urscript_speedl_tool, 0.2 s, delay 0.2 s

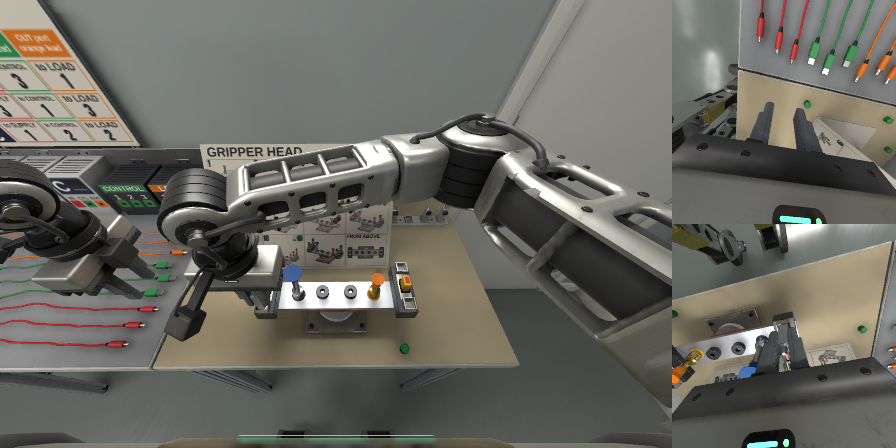R -130 362 154, 0 100 0, -100 0 -1, 13. L -350 369 183, 0 100 0, -1 0 100, 29. Base. Head 0 49. Camera 1360, 0 75 66, 100 0 0

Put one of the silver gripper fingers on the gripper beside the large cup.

speedl(in_tool([0.000, -0.001, 0.003, 0.00, 0.00, 0.00]), a=5) # right
rq_move(255) # right
speedl(in_tool([0.000, 0.000, 0.000, 0.00, 0.00, 0.00]), a=5) # left
rq_move(188) # left
set_base([0.000, 0.000, 0.00])
set_head([0.00, 0.00])
